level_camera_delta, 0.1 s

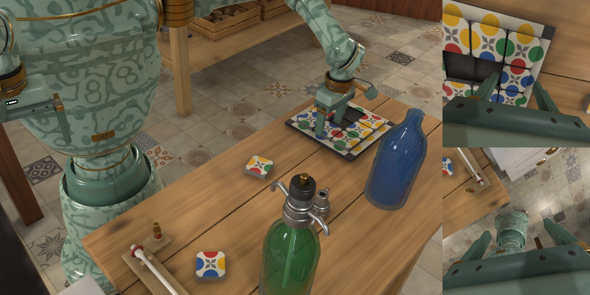R -336 458 537, 0 100 0, -89 0 -45, 110. L 287 666 863, -1 100 0, -75 -1 -66, 72. Base. Camera 1465, 0 65 76, 100 1 0

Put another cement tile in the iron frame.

R500500500 L473476483500518500500 B500500500
